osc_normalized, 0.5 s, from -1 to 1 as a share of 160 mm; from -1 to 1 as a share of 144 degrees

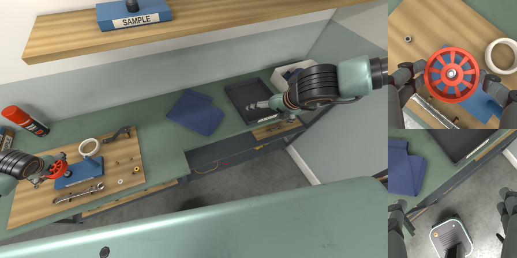R 418 -339 1128, 40 -12 -91, -43 -90 -7, 126, tips 0 -75 146, 12 74 147, -12 74 147. L 422 517 951, 32 32 -89, 72 -70 0, 70, tips 0 44 145, 12 -43 146, -12 -43 146. Base. Camera 121 -11 1574, 52 -9 -85, -17 -99 0

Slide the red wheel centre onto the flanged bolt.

[0.000, 0.000, 0.000, 0.000, 0.000, 0.000, -1.00, 0.000, 0.000, 0.000, 0.000, 0.000, 0.000, 0.000, 0.000, 0.000, -0.005, 0.000, -0.135, 0.000, 0.000, 0.000, 0.13, 0.000, 0.000, 0.000, 0.000, 0.000, 0.000, 0.000, 0.000, 0.000, 0.000, 0.000, 0.000]
